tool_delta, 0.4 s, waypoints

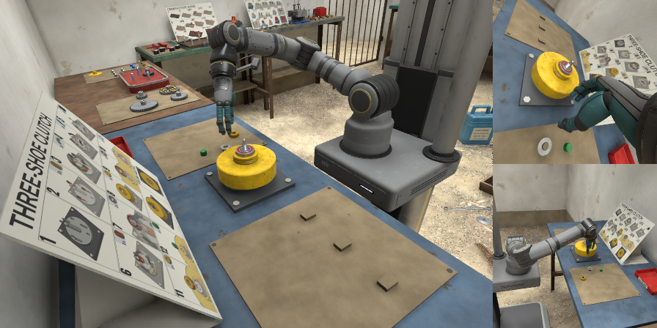R -69 302 658, 0 100 -1, -16 -1 -99, 47, tips 12 10 105, 20 69 105, 5 69 106. Base. Camera 405, -4 54 84, 100 8 0

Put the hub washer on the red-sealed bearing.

R470451554501500510501t500501500i500499500m500499500 B500500500
